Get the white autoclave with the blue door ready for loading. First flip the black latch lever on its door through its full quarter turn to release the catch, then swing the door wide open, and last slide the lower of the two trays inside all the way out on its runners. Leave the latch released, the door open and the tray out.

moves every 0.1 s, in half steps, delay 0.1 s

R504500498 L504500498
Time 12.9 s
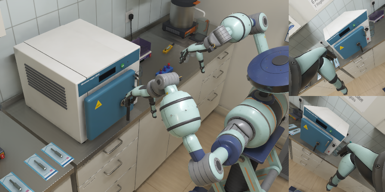C539 R574707563501600501423500563096t515488623i521606624m504606625r487607622e656669602 L517707487499600500578501437096t515512623i521394624m504394625r487393622e571708412

L502502498504496502500t500497501i500503501m500504500r500504500
R502498498 L498506500508492505500t500493501i500507501m500507500r500507500
R502498498 L492512505517486509500t500490501i500510501m500510500r500510500
L487520511527478514500t500489500i500510500m500510500r500510500
L485528513533474516500t500490500i500510500m500511500r500511500
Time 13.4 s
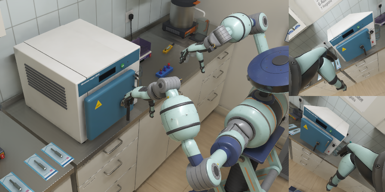C539 R574707563501600500423500563096t515488623i521606624m504606625r487607622e655669602 L515709489494599510582511444085t515503624i521404626m504403625r488402622e570713411

L485532515533474514500t500490500i500510500m500511500r500511500
L483532519529476514500t500490500i500510500m500511500r500511500
Re484510507 L482530523527478512500t500489500i500510500m500511500r500510500e437600548
L480538527531478512500t500497500i500501500m500501500r500505500e461590545
L478546532533474512500t500488499i500506499m500503499r500505500e473592544
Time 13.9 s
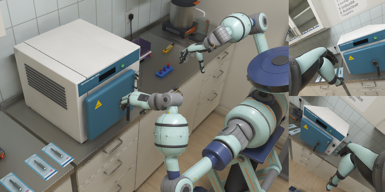C539 R574707563501600500423500563096t515488623i521606624m504606625r487607622e656669602 L508717497476590536590535472052t515487624i521420626m504420625r488419622e552744420

L477548538537474511500t499500500i500503500m500503500r500502500e483588545
L475554546537476509500t500498500i500504500m500505500r500503500
L476562552535478508500t500494499i500504500m500502500r500501500
L478566558532480504500t501481497i500510499m500504499e498586558
L482572561532480500500t500499500i500501500m500501500
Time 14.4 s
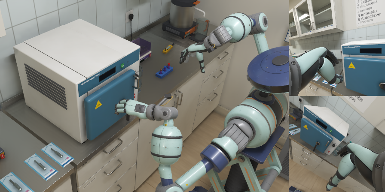C539 R574707562501600500423500563096t515488623i521606624m504606625r487607622e656669602 L500731510459572556589546507040t515480624i521425625m504423625r488423622e549771431

L488576565530482498500t500507501i500497500
L497578566530482494500
L505576566528482492500
L511578567525480490500i500499500
L517578567523480490500
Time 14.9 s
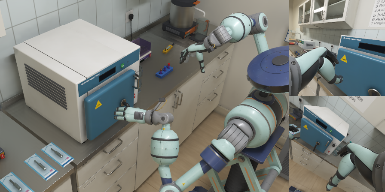C539 R574707562501600500423500563096t515488623i521606624m504606625r487607622e656669602 L498752530452557566587535534043t515482624i521424625m504424625r488423622e553793448

L521576565523478490500
L526574562523476488500e538558590
L530574562523474488500e542552589
L534572562523472488500e550548591
L534568558521474490500e552540587
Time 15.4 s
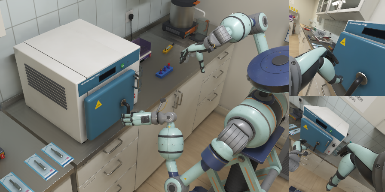C539 R574707562501600500423500563096t515488623i521606624m504606625r487607622e656669602 L504773548442548566580515558043t515483624i521424625m504424625r488423622e564811470

L534556550520476493500e547530575
L527542536516480493500
L518526523510486495500
L511514509
L504504502502498500500
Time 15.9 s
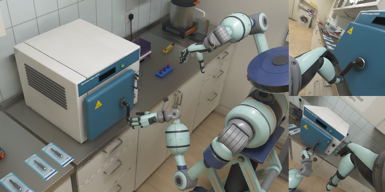C539 R574707563501600500423500563096t515488623i521606624m504606625r487607622e656669602 L510785559434543561568501573043t515483624i521424625m504424625r488423622e577819486

hold
L502498498
hold
hold
hold
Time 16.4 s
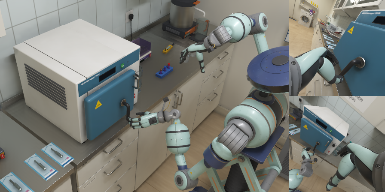C539 R574707563501600500423500563096t515488623i521606624m504606625r487607622e656669602 L510786559434543561568500573043t515483624i521424625m504424625r488423622e578819486

L502496496
hold
hold
hold
L494502504t500496500i500503500m500503500r500504500
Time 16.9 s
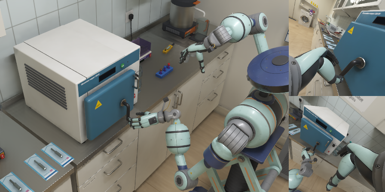C539 R574707563501600500423500563096t515488623i521606624m504606625r487607622e656669602 L510785558434543561568500573043t515483624i521424625m504424625r488423622e578819486

L487508513t500495500i500504500m500505500r500505500
L476512524t500495500i500504500r500505500
L470516528t500496500i500504500m500505500r500505500
L476514524t500496500i500504500m500504500r500505500e481488519
L485508515t500496500i500504500m500504500r500505500
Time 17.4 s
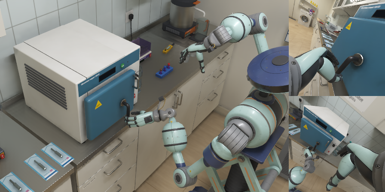C539 R574707563501600500423500563096t515488623i521606624m504606625r487607622e656669602 L504789564434543561568500573032t515477624i521429625m504430625r488430622e577818489

L494502504t500496500i500504500m500505500r500505500
Lt500496500i500504500r500505500
Lt500496500i500504500m500505500r500505500
L502498498t500496500i500504500m500505500r500505500
L500498496494500504500t500496500i500504500m500505500r500505500
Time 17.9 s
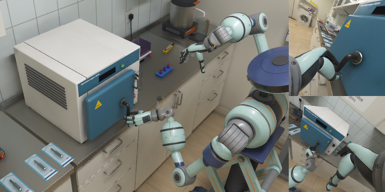C539 R575707562501600500423500563096t515488623i521606624m504606625r487607622e656669602 L502790565434543561568500573019t515471624i521436625m504437625r488438622e575817490

L497498492489500509500t500496500i500504500m499500500r500505500
L493496486481500515500t499500500i500504500m500499500r500505500
L489496483475500520500t500499499i500504500r500505500
L487494479471500522500i500504500r500505500
L487494479471500522500i500504500r500504500
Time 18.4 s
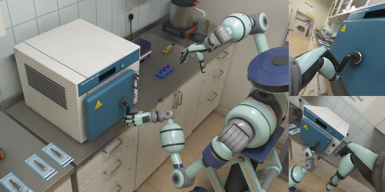C539 R575707563501600500423500563096t515488623i521606624m504606625r487607622e656669602 L500789563428543555567520571020t516475625i521442625m504439625r488446622e573817486

L487492479471500522500i500505500e470482476
L489490481472500524500t499494499i500505500
L489488481472500524500i500503500r500499500
L489486481471500522500t500484497i500504498m500503499
L489484483473500522500t501475493i499508496m500506498
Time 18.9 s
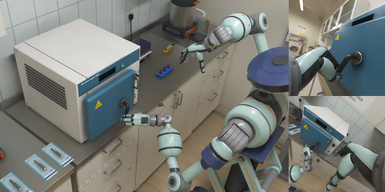C539 R575707563501600500423500563096t515488623i521606624m504606625r487607622e656669602 L497787559420540544560552561018t516476625i521447626m504439625r488448622e568814477

L489482483474498524500t502468489i499512494m500507497
L491480483472498524500t502472491e473478484
L493478484472500524500t503473491i499517493m500505499r501505498e471476482
L493478484472500524500t503474491e475478484
L495476486474500524500e477480488
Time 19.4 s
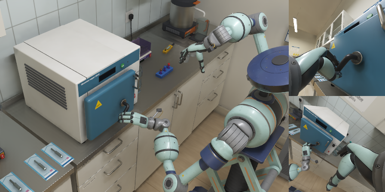C539 R574707563501600500423500563096t515488623i521606624m504606625r487607622e656669602 L494783555412533534545577544010t516471625i526448625m504444624r488448622e562809470

L497474488474500524500t502473490i492514493m500503498
L499474490472502524500
L499472490472500524500
L499472490474500524500
L501470492474500524500t503472490i503513494r500502499
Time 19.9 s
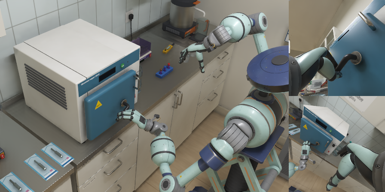C539 R574707563501600500423500563096t515488623i521606624m504606625r487607622e656669602 L492778553406521526527594521009t516471625i517449624m504445623r488450621e558804463

L502470494474500524500
L504470496474502524500e477474492
L506472498475502522500e477474492
L508476497483502515500
L508478497489500511500
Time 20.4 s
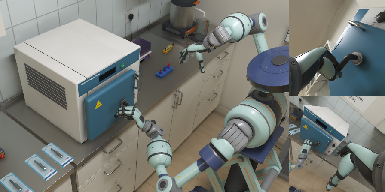C539 R574707563501600500423500563096t515488623i521606624m504606625r487607622e656669602 L491772553403508523507600496009t517471625i521449624m504445623r488449621e553798457

L508484497494500506500
hold
hold
L511488489502506502500t501472490i499511495r500501500
L515488481502510502500
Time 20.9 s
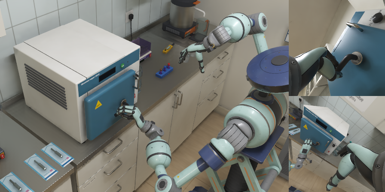C539 R574707563501600500423500563096t515488623i521606624m504606625r487607622e656669602 L491771553403505523504600492009t517472625i521450624m504445623r488450621e552796456

L520492467502518500500
L521494452502526500500
L522496442502530502500
L518496441502532502500
L514496445500532500500
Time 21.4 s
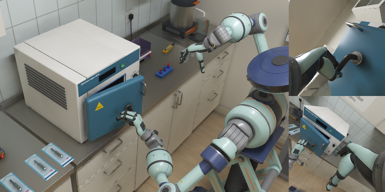C539 R574707562501600500423500563096t515488623i521606624m504606625r487607622e656669602 L495771543410504543501600492009t517471625i521449624m504445623r487449621e553787440

L510496449500530500500
L507496457500526500500
L506496466500520498500t500472490r501503499
L504496476500512500500
L505496484502508500500
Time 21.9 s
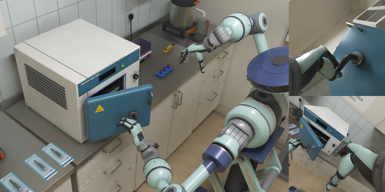C539 R574707562501600500423500563096t515488623i521606624m504606625r487607622e656669602 L497771533423505563500600492009t516471625i521449624m504445623r488449621e554768423

hold
hold
hold
L506496496t500486496i499506497m500501499r500502499
Lt501500500i500501500m500501500r500501500
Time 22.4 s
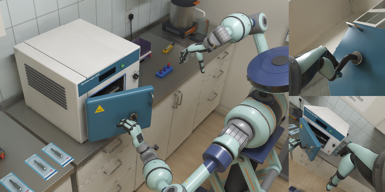C539 R574707562501600500423500563096t515488623i521606624m504606625r487607622e656669602 L497771532424505565500600492009t516471625i521449625m504445623r488449621e555766422

L506496494t500501500i500499500m500499500r500499500
L506498494
L506500494t500499500i500499500m500498500r500498500
L507500491t500499500i500499500m500498500r500498500
L515502481500496500500t500503499i500495499m500495500r500495500
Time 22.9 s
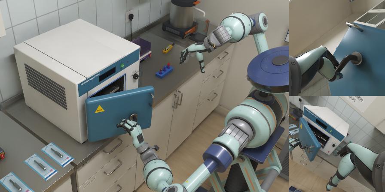C539 R574707563501600500423500563096t515488623i521606624m504606625r487607622e656669602 L498771531424505565500600493014t516474625i521447625m504443623r488447621e555765422

L528504472500494500500t499505499i500487500m500490501r500489500
L552510472500492498500t499507499i500482499m500487502r500485500
L575512481502490494500i500482500m500489502r500489500
L590514502503490492500t500502500i500492500r500490500
L600518523503492492500t500499500i500499501e508574524
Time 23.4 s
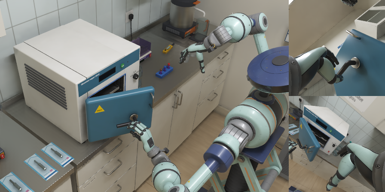C539 R574707562501600500423500563096t515488623i521606624m504606625r487607622e655669602 L511774526420507560503600493039t515481624i521426625m504429625r488431621e557761419

L601522535502490494500r500496500e511598537
L597522541500488496500
L594524550498486494500
L586524558498486494500
L571522567496482494500
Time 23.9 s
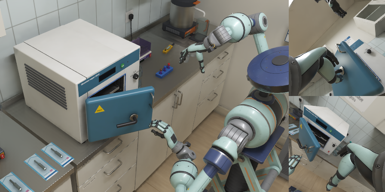C539 R574707562501600500423500563096t515488623i521606624m504606625r487607622e655669602 L537781537414513550511599494038t515480624i521427625m504427625r488426621e563786427

L556516578496480494500
L534510590498478494500e538600644
L517504597497474492500e531576656
L497500604497472492500
L481498606498472494500
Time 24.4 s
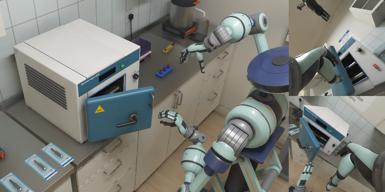C539 R574707562501600500423500563096t515488623i521606624m504606625r487607622e655669602 L546785560406519529518598495038t515480624i521427625m504427625r488426621e576816460

L465498601498472496500
L450498594500470498500e502488644
L433498577500470498500e491474629
L420498560500468498500e486464613
L408498538500468500500
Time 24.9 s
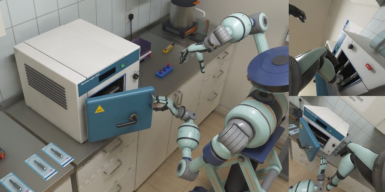C539 R574707563501600500423500563096t515488623i521606624m504606625r487607622e656669602 L532785584402522500522598500038t515480624i521427625m504427625r488426621e581818499

L405498515500468500500
L413500490500470500500
L430498475500474500500
L463498462500482500500
L495498456500488500500
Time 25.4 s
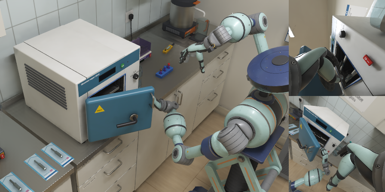C539 R574707563501600500423500563096t515488623i521606624m504606625r487607622e656669602 L510785584406522473521598506038t515480624i521427625m504427625r488426621e576809516

L521498450
L536498447
L540498445
L538498443
L536498437e501514456
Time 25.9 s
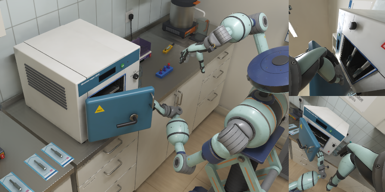C539 R574707562501600500423500563096t515488623i521606624m504606625r487607622e656669602 L517785571407522470521598506038t515480624i521427625m504427625r488426621e577814506

L535498429
L535498421
L534498411502498500500e522520434
L530498406e531522430
L523498402r499500500e523512422
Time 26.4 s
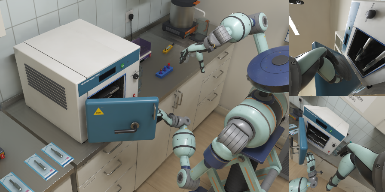C539 R574707563501600500423500563096t515488623i521606624m504606625r487607622e656669602 L526785550407523470522597507038t515480624i521427625m504427625r488426621e581820487

L515498399
L507498399
L501500400
L495500400
L487500401e486466409
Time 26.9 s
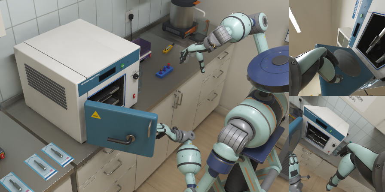C539 R574707563501600500423500563096t515488623i521606624m504606625r487607622e655669602 L527785523407522470521597507038t515480624i521427625m504427625r487426621e585820460

L481498403e498466414
L473498404e515468423
L467500404
L460500409r500499501
L454500413
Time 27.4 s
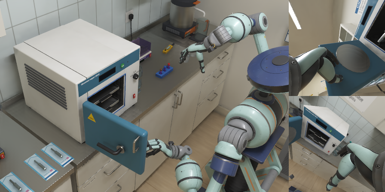C539 R575707563501600500423500563096t515488623i521606624m504606625r487607622e655669602 L519785497407522470521598507038t515480624i521427625m504427625r487427621e587808432

L452500421r500499500e478442449
L455500433e477450463
L462500446
L469500458
L480498471
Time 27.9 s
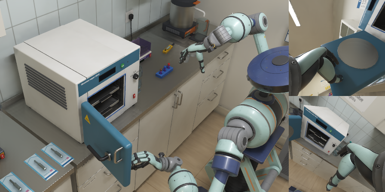C539 R574707562501600500423500563096t515488623i521606624m504606625r487607622e655669602 L507785479407522470521598507038t515480624i521427625m504427625r487426622e584791415

L489498483
L495500490
hold
hold
hold
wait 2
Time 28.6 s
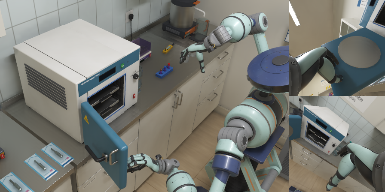C539 R574707563501600500423500563096t515488623i521606624m504606625r487607622e655669602 L504785477407522470521598507038t515480624i521427625m504427625r487426621e584788413

hold
L504500496
Lr500500501
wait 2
L501500510500506500500t500497500i500503500m500502500r500503500
L500500528500514500500t500494499i500504499
L500500554500524500500t501486497i500508498m501505499e472512524
L497500578500532500500t502478494i500512497m501507498e464516531
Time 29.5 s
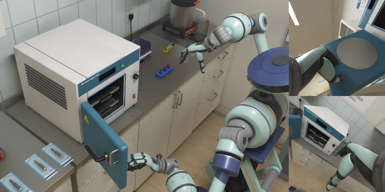C539 R574707562501600500423500563096t515488623i521606624m504606625r487607622e655669602 L504785480406522474521598506033t515477624i521429625m504429625r487428622e583788414

L492500593500536500500t500503501i500498501m501500500
L491500597500536500500t499511503m500497501
L489502599500536500500
L485502599500536500500
L483502599500536502500e460526555
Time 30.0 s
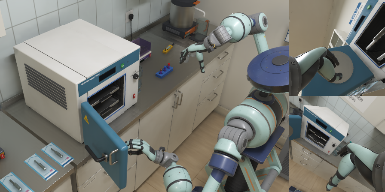C539 R574707563501600500423500563096t515488623i521606624m504606625r487607622e655669602 L501786506403522504522598499030t515475624i521430625m504430625r487429622e576793421

L481502600500536500500
L475502598500536500500
L473502596500536500500
L468502594500538500500
L462502593502540500500
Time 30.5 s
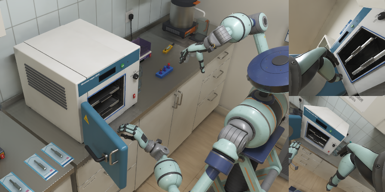C539 R574707563501600500423500563096t515488623i521606624m504606625r487607622e656669602 L495786535409521535520598492032t515477624i521430625m504430625r487429622e568798434

L460504585502538500500e452500565
L457504575500536500500
L462502555500530498500
L472502536500522498500
L483500519500514500500
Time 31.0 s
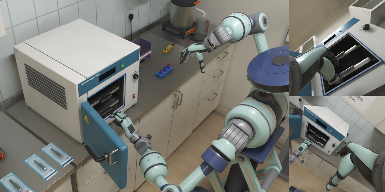C539 R574707563501600500423500563096t515488623i521606624m504606625r487607622e656669602 L485788558425521562516598487032t515477624i521430625m504430625r487429622e558797447

L493496509500508500500
L498496500
L500498498
hold
hold
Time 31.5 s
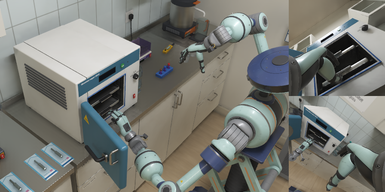C539 R574707562501600500423500563096t515488623i521606624m504606625r487607622e656669602 L482788561429521567515598486032t515477624i521430625m504430625r487429622e555796449

hold
hold
L504496500
L506496500
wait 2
L502496498
hold
L498496502t500496500i500504500m500503500r500505500
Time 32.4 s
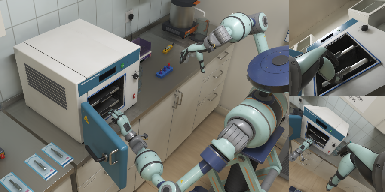C539 R574707563501600500423500563096t515488623i521606624m504606625r487607622e656669602 L482788561429521567515598486032t515477624i521430625m504430625r487429622e555796449

L489498509t500495500i500505500m500505500r500506500
L477498520t500495500i500505500m500505500r500506500
L464496531t500496500i500505500m500505500r500506499
L464496531t500496500i500505500m500505500r500506499
L475496522t500496500i500506500m500505500r500506500
